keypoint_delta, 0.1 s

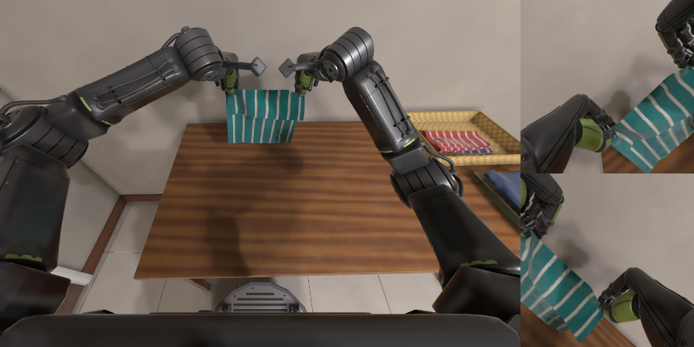R 118 280 528, 0 94 35, -19 -35 92, 0, tips 15 39 125, 23 50 126, 4 50 125, -13 47 122, -28 49 110. L -80 278 528, -1 93 36, -14 36 -92, 0, tips 16 -36 124, 23 -51 126, 4 -51 126, -13 -47 121, -28 -49 109. Base. Head 0 52. Camera 1355, 0 79 61, 100 0 0

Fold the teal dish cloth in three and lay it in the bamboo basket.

R499494505501499503501499503t501520493i497488495m500495497r500500500l500500500 L500494505499500499500496507t502482493i498511495m500506496r500500500l500499500 B500500500 E501500
